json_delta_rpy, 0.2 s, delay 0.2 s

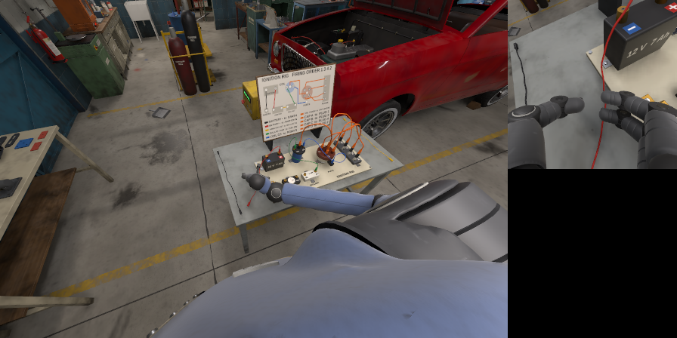R 646 -296 885, 58 -24 -78, -57 -81 -17, 23, tips 0 -24 159, 15 22 160, -15 22 160. Base. Camera 122 -40 1722, 56 -26 -79, -43 -90 0

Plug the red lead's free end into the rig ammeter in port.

{"arm": {"position": {"x": -11.2, "y": 11.2, "z": -1.8}, "rotation": {"roll": 1.9, "pitch": 3.9, "yaw": -1.7}}}
